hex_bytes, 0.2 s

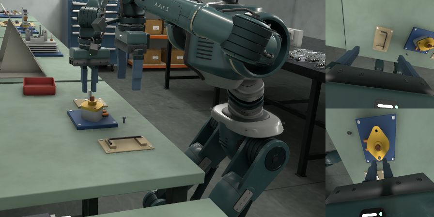R -202 326 1246, 0 100 0, -87 0 -49, 18. L -69 237 1016, 0 100 0, -37 0 93, 110. Base. Camera 417, 2 29 96, 100 -7 0

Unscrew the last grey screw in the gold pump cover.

800800800800800800D6B800800800800800800000800800800
